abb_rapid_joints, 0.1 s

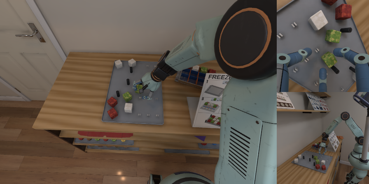R joints -21 29 111 42 31 -45, 442 267 108, 4 41 -91, 86 45 24, 54, tips 0 -35 147, 29 17 146, -30 18 147. Torso joints 318. Base. Camera 39 221 698, 55 9 -83, 16 -99 0
MoveAbsJ [-20.6,29.5,111.2,42.3,31.0,-45.4], vmax, fine, tool0;
g_MoveTo 53.6;
Set_thumb [0.0,-35.3,147.0];
Set_index [29.5,16.9,146.2];
Set_middle [-30.3,17.8,146.6];
Set_torso [317.8];
Set_base [0.0,0.0,0.0];

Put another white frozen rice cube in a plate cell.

MoveAbsJ [-27.0,28.8,113.6,41.2,28.0,-39.8], vmax, fine, tool0;
g_MoveTo 53.9;
Set_thumb [0.0,-36.2,147.0];
Set_index [29.8,16.9,146.3];
Set_middle [-30.2,17.8,146.7];
Set_base [0.1,0.0,0.0];
